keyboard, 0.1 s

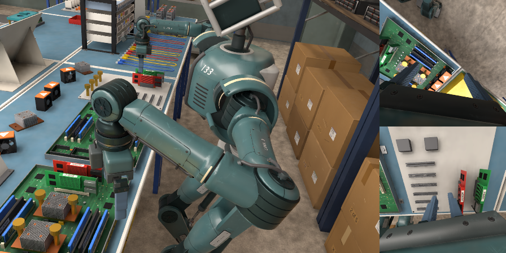R -166 561 1456, 0 100 0, -9 0 100, 26. L -98 460 497, 0 100 0, 37 0 -93, 110. Base. Camera 679, 6 50 86, 99 -12 0

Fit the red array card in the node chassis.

R> d7 f5 w15 e3
